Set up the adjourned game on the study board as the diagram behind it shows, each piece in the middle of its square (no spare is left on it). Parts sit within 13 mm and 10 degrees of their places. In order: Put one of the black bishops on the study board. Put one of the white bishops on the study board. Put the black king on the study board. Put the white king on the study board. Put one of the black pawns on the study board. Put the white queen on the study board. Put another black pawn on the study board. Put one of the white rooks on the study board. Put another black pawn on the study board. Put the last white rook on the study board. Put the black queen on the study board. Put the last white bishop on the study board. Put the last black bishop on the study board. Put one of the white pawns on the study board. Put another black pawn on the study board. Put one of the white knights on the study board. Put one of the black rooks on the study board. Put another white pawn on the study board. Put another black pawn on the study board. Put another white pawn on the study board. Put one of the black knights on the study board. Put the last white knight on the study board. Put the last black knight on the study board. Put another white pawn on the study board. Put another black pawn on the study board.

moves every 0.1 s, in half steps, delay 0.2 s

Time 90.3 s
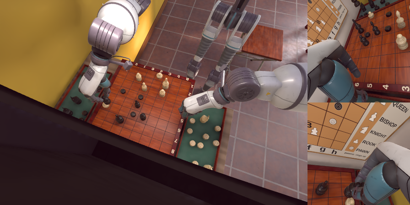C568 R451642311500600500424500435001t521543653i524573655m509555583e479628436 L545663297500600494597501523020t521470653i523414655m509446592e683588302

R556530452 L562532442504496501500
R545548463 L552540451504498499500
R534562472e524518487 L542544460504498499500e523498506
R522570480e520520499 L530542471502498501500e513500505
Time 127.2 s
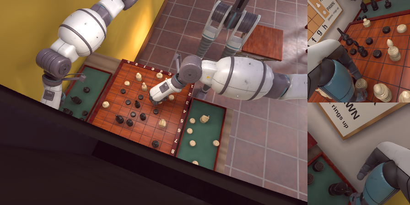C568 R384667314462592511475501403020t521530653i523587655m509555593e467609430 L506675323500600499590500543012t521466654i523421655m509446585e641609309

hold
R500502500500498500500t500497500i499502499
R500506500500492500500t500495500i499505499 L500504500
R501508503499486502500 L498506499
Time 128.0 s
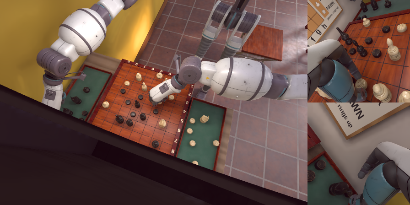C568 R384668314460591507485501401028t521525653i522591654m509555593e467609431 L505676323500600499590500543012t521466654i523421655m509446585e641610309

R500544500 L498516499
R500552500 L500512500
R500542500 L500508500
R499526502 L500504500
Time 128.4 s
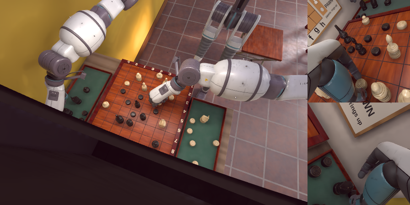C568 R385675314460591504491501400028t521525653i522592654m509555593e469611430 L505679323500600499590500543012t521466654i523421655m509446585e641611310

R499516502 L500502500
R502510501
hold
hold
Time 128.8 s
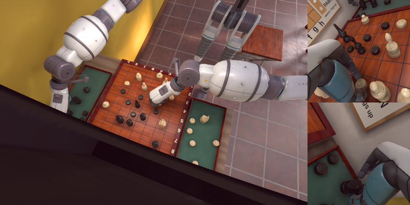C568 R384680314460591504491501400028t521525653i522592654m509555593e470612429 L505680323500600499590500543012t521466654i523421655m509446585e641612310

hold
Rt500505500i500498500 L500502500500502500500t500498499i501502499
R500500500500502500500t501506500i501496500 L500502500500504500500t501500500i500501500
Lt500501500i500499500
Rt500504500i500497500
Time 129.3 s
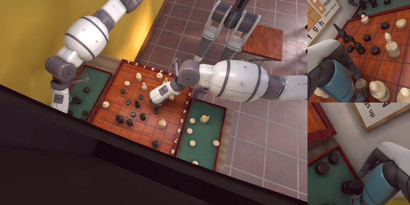C568 R384681314460591504491501400024t521528653i522590654m509555593e470612429 L505680323500600499591500542013t521466653i524421655m509446585e641611310

Rt500503500i500497500 L500500500t500501500i500499500
Rt500503500i500497500 Lt500501500i500498500
Rt500504500i500497500 Lt500505500i499494500
Rt500504500i500497500 L500498500i499493500m500500503
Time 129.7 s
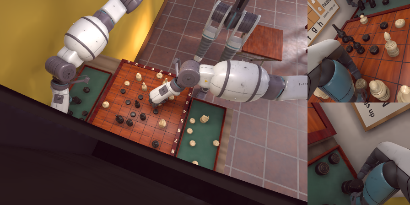C568 R385681314460591504490501400018t521532653i522587654m509555593e470612429 L505680323500600499591500541015t521468654i523420655m509446585e641611310

Rt500504500i500497500 L500492500t500503500i499495500
Rt500499500i500501500 L500486500e501488492
Rt500503499i500497499m500500498 L503476497m500500503
Rm500499496 L508470496500504500500t501499500
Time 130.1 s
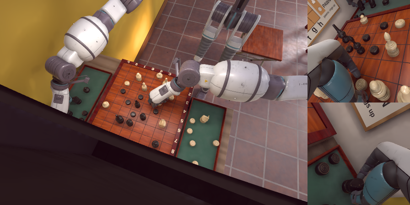C568 R385681314460591504490501400015t521535653i523585655m509555593e470612429 L505679323500600499591500541022t521472654i523413655m509446588e641610309

Rt500504499i500496499 L515468493500508500500m500500503
Rm500500496 L525470490500510500500m500500503
R501492498m500500496 L535474487500514500500
R503482499m500500496 L542478485502518501500
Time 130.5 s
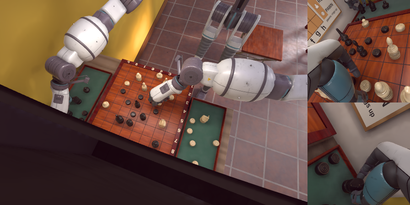C568 R384681314460591504490501400014t521535653i523584654m509554589e470612429 L507674322500600499592501538021t522471654i522413655m509446591e644606307

R509468499m500500496 L552484481502522501500e556462480
R520460499 L560486477500524500500
R537450497500502500500 L567488475500528500500
R557448495 L571492475503530499500
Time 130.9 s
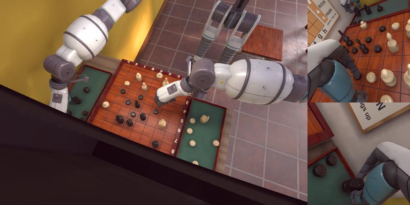C568 R386677314460591504490501400014t521535653i523584654m509554584e469612431 L516669319499600499597501526021t522471654i522413655m509446592e655600303

R582448492500504500500 L572492473503530499500
R598448489e496510535 L572492473503530499500
R607452486501504498500e499512527 L574494474501532498500
R609452487501506498500e502512518 L572494471500532500500
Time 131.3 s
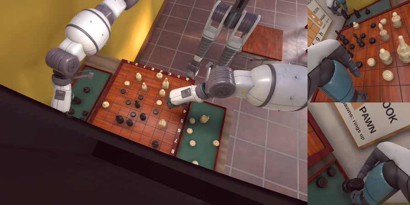C568 R401665312459591505488500401014t521535653i523584654m509554583e467614439 L532667313500600499600500503021t522471654i522413655m509446592e669592301

R611460487 L572500473503530499500
R612458486501504498500 L570498472503530499500
R612460486501504498500 L567498473501530498500e547474505
R612466486501506498500 L564500477501528498500e543480505
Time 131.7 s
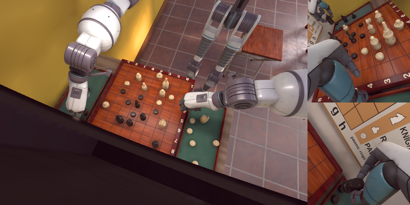C568 R420657310460591506486500401014t521535653i523584654m509554583e468617442 L545666309499600499599501484021t522471654i522413655m509446592e681585301

R609472487502506501500 L557498478501524498500e536486507
R612480486502504501500 L549500482503520499500e531494507
R612486486503504499500 L537502486502516501500
R612492486501506498500 L529502489501514498500
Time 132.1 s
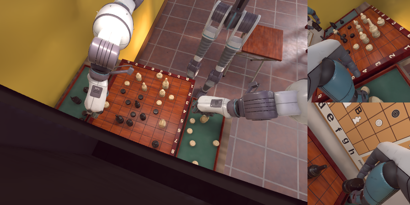C568 R446650307460591508482500402014t521535653i523584654m509554583e472621440 L558666304499600499594500465021t522471654i522413655m509446592e689582302

R612498486 L520500492
R612506486500504500500 L511498493501504498500
R609516487502504501500 L505500498500502500500
R609524487502506501500e540528466
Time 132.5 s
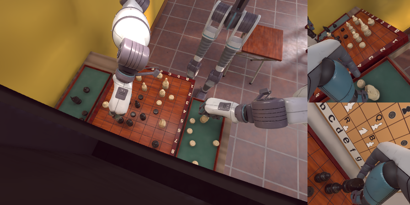C568 R468649304460591509479500402014t521535653i523584654m509554583e478626434 L563666302500600499591500459021t522471654i522413655m509446592e692582303

R602534488e541528470
R591544489501504498500e541530477
R571556492
R551562493500502500500 L500500500
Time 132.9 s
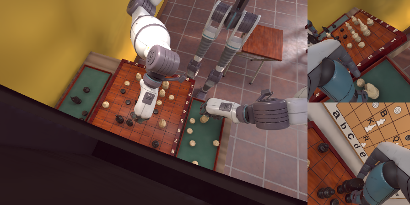C568 R489656302461591511476501403014t521535653i523584654m509554583e487632428 L563666302500600499591500458021t522471654i522413655m509446592e692582303

R529562496
R514552497
R504532501
R501514503
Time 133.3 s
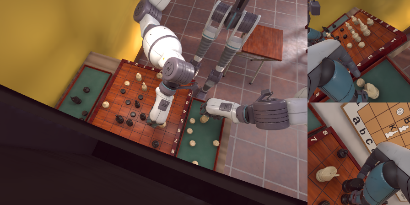C568 R496666301461591511475501403014t521535653i523584654m509554583e492637428 L563666302500600499591500458021t522471654i522413655m509446592e692582303

hold
hold
hold
R500504500 L500504500500506500500t500503500i500498500
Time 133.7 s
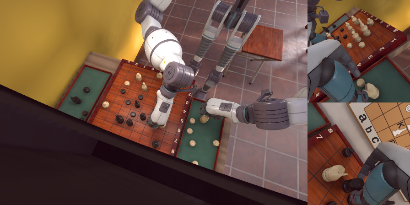C568 R496669301461591511475501403014t521535653i523584654m509554583e492638429 L563666302500600499591500458021t522471654i522413655m509446592e692582303

R499506502 L498508499500512500500t499505500i499496500
R501512504 L497512501500516500500
R501512504 L497518501500514500500t500503500
R501516503 L500538500500508500500
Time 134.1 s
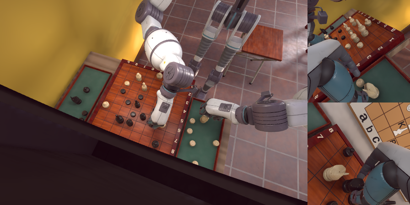C568 R496671301461591511475501403014t521535653i523584654m509554583e493638429 L563668302500600499587500451027t521475654i522409655m509446593e690583303

R502518501 L501556498e484520503
R502518501 L502554501
R500510500 L500538500500500500500
L499524502
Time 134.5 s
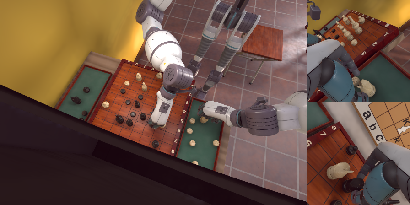C568 R496674302461591511475501403014t521535653i523584654m509554583e493639430 L563676302500600499586500449028t521476654i522409655m509446593e688587303

R499504502 L500514500
L500504500
Rt501503500i500497500
L500502500
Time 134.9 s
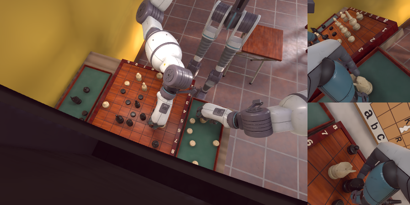C568 R496675302461591511475501403014t521535653i523584654m509554583e494639431 L563680302500600500586500449028t521476654i522409655m509446593e687589304

hold
Rt501504499i501496499
Rt500502500i500498500 Lt500495500i501506500
R501500498500502500500t499500500i500501500 L500500500500498500500t500493500i501507500
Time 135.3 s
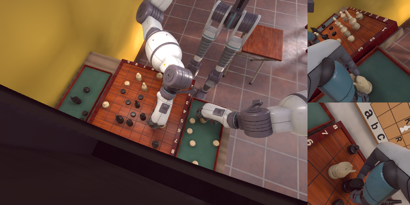C568 R496675302461591511475501403014t522535653i523584655m509554583e494640431 L563680302500600500586500449028t521476654i522409655m509446593e687589304

R501500498500504500500t500499500 Li501507500
Rt500499500i500501500 L500500500500498500500t500494500i501507500
Rt500498500i500501500 Lt500495500i501507500
Ri500501500 Lt500495500i501507500
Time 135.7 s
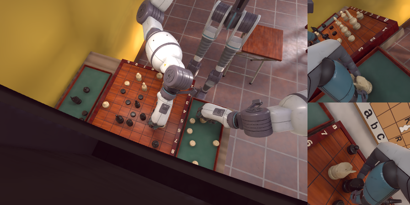C568 R496675302461591512473501404016t521534653i523586655m509554583e494640430 L563680302500600500587500450017t521469654i523416655m509446593e687589304

Rt500495500i499505500m500500501 Lt500497499i500504499
Rt500491500i499506500m500500505 Lt500495498i500505498m500500497
R500492500m500500507 Lm500501496
R500480500i500501500m500500507
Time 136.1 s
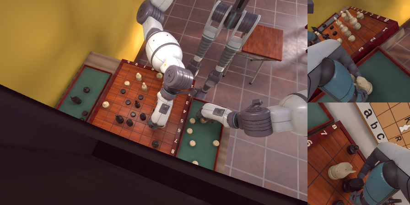C568 R496675302461591512473501404022t521530654i522590655m509554585e494640430 L563680302500600500587500450015t521468654i523419655m509446592e687589304

R496464501 Lt501495499m500500496
R490454503501502498500m500500503e483484494 Lm500500496
R481450506499504497500 L499494502
R469452510499506496500 L497488501m500499497
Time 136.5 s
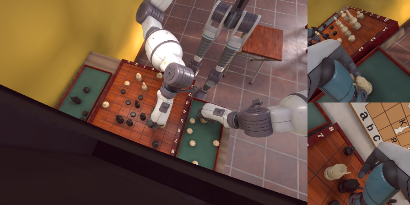C568 R495667302461592512472501404028t521525653i522591655m509554592e492638429 L563680302500600500587500450015t521468653i523419655m509446586e687589304

R453458513499510496500 L491476507500496500500
R439464516498512493500 L479464516500492500500
R424474521497516490500 L464452527500488500500
R409478526495520490500 L448446538500484500500e476474485
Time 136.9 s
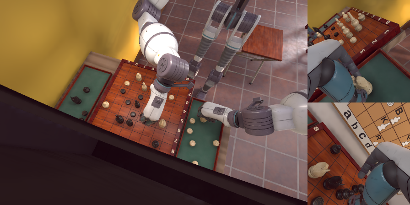C568 R485659305466593513466501406028t521524653i522591655m509554593e488635430 L560675304500600500588500453015t521468653i523419655m509445584e687587303

R396482528495522490500 L435444549500478500500e464472482
R386488531495524490500 L426442556500476500500
R382494531493524489500e469482531 L420440560500474500500
R383500534493524489500 L420442560500472500500
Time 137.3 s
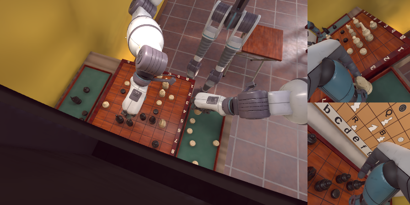C568 R468656310474596514454501411028t521524653i522591655m509554593e483632436 L549665312500600499594500465015t521468653i523419655m509445584e681582300

R383504534493524489500 L420444560500472500500
R383506534493524491500 L420448562500472500500
R383512534491524490500 L420454562499472502500
R383514534490524492500 L420462560499472502500e418512498
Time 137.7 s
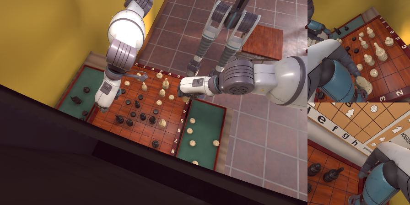C568 R442657317485598513438501422028t521524653i522591655m509554593e478630441 L530652326500600499599499486015t521468653i523419655m509445584e667581297

R383516534490526492500 L420472560500472500500e412516502
R384516532490526492500 L419482560500472500500e405522508
R386516533490524492500 L420500562500472500500e402536517
R393520531489522494500 L420518562499472502500e402544524
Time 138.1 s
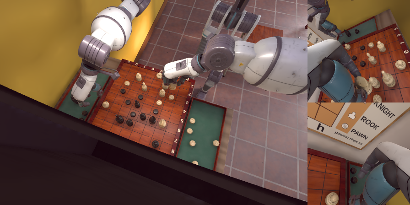C568 R421660323493599509426501433028t521524653i522591655m509554593e476627444 L516647337500600500600500503015t521468653i523419655m509445584e650585298

R404520529491520497500 L422536561499472502500
R416520525492518497500 L423552559499472502500
R431516519492514497500 L429562553500476500500
R446514514494512498500 L440568546498480499500e427556543
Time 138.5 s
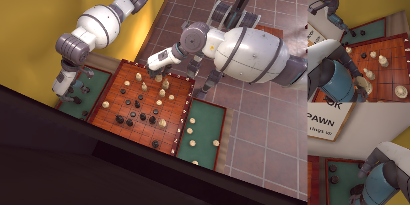C568 R400664330499600503417501445028t521524653i522591655m509554593e474625445 L498655350500600500597500525015t521468653i523419655m509445584e630595304

R462512512496508499500 L457566535497484501500e448546538
R476510506497506501500 L472560524499490502500e468538529
R488504504 L488542510
R497504501 L497524503500498500500
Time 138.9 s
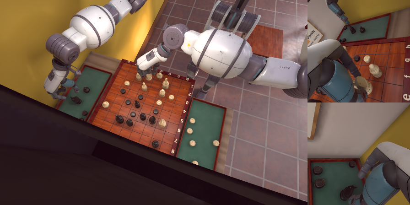C568 R393666332501600501414501449028t521524653i522591655m509554593e473623444 L490665356500600500594500534015t522468653i523419655m509445584e618604312

hold
hold
hold
R500502500
